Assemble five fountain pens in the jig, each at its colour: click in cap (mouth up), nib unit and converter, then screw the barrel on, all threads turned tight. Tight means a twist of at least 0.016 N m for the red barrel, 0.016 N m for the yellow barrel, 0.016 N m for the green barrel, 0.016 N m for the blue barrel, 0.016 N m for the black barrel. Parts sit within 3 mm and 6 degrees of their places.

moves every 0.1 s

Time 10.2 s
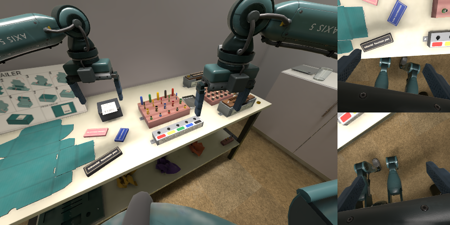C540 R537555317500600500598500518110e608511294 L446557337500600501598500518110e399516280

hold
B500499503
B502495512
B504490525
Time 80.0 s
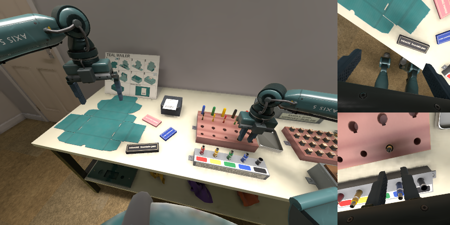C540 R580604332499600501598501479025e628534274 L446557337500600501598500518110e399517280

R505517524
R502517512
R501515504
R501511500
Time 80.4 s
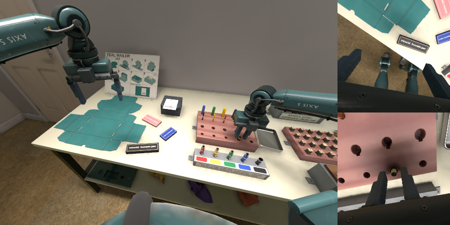C540 R582610338499600501598501479025e625534280 L446557337500600501598500518110e399517280

R500506500
hold
R500500500
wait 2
R500500500500501500475
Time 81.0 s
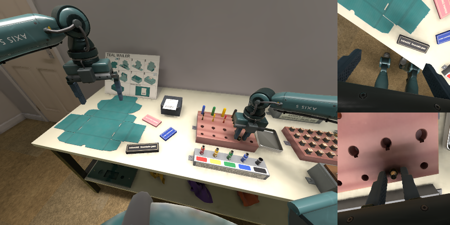C540 R582612338499600501598501479025e625534280 L446557337500600501598500518110e399517280

hold
hold
hold
hold
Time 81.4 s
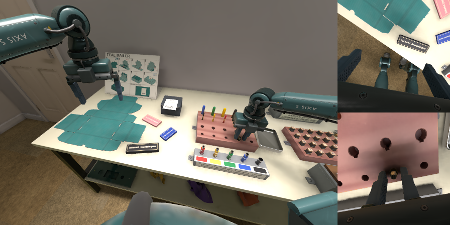C540 R582612338499600501598501478020e625534280 L446557337500600501598500518110e399517280

hold
hold
hold
R500499500
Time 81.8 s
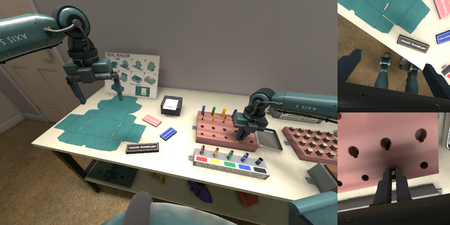C540 R582612338499600501598501478009e625534280 L446557337500600501598500518110e399517280

R500491500
R500481500
R499473500
R500470497
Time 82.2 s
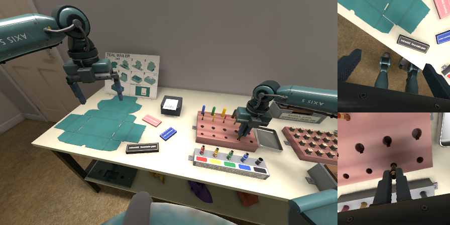C540 R582603338499600501598501478009e625533278 L446557337500600501598500518110e399517280

R504474486
R509481472
R512486461
R513489457
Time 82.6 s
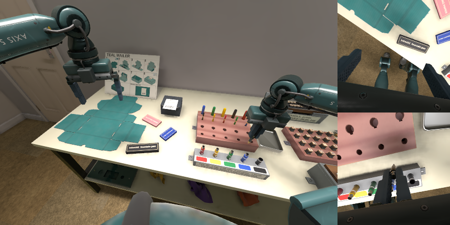C540 R586595326500600502598501478009e630536267 L446557337500600501598500518110e399517280

R512492460
R510497466
R508503475e503514474
R505506483
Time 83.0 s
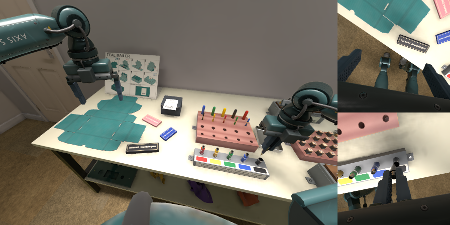C540 R590594313500600501598501478009e634542252 L446557337500600501598500518110e399517280

R502506492
R501504497
hold
hold
R500503500
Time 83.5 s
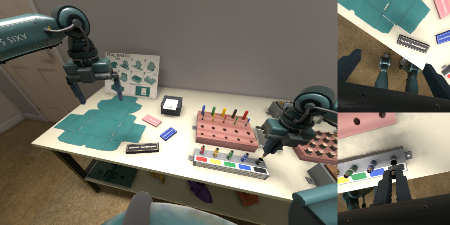C540 R590596311500600501598501478009e634544249 L446557337500600501598500518110e399517280

R500506500
R500510500
R500515500
R500518500
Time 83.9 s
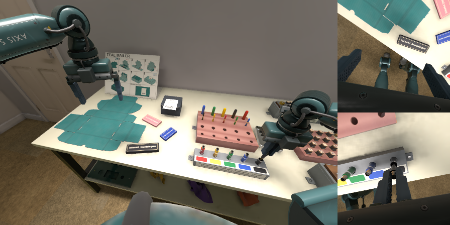C540 R590600311500600501598501478009e634543249 L446557337500600501598500518110e399517280

R500519500
R500517500
R500514500
R501511500
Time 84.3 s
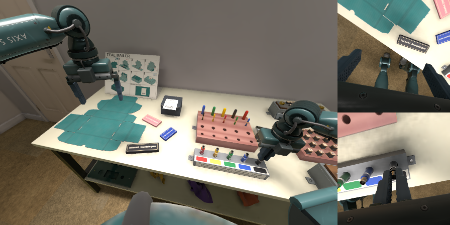C540 R590607311499600501598501478009e634543250 L446557337500600501598500518110e399517280

R501510500
R501512500
R501513500
R501514500
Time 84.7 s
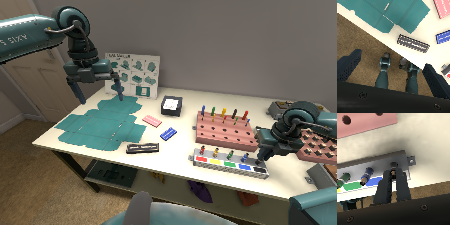C540 R590607312500600502598501478009e634543251 L446557337500600501598500518110e399517280

hold
hold
hold
R501506499
R501500499
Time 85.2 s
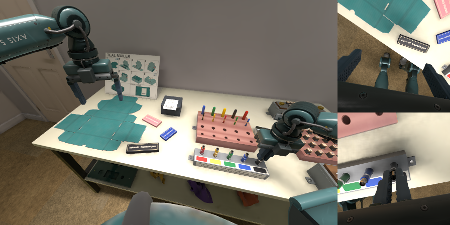C540 R590607312500600502598501478009e634543250 L446557337500600501598500518110e399517280

R500498500
R500498500
hold
hold
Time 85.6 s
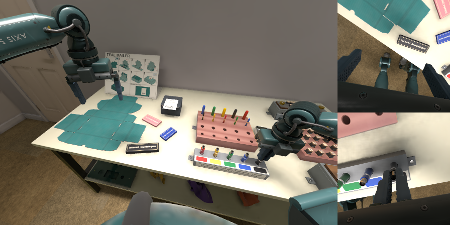C540 R590607311499600501598501478009e634543250 L446557337500600501598500518110e399516280

R500498500499500500514
hold
hold
hold
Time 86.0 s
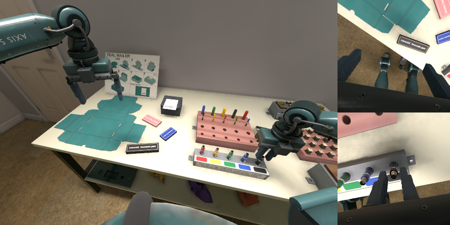C540 R590607311499600501598501478023e634543250 L446557337500600501598500518110e399517280

R500499500
R500492500
R499485502
R495485517
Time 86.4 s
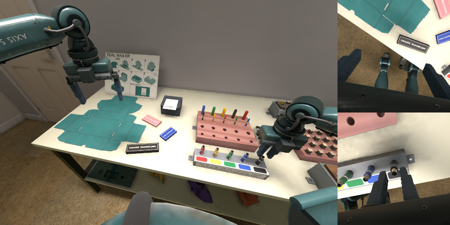C540 R590603312499600501598501478023e634542250 L446557337500600501598500518110e399517280

R490489534
R487493545
R485494549
R485495550e480478548
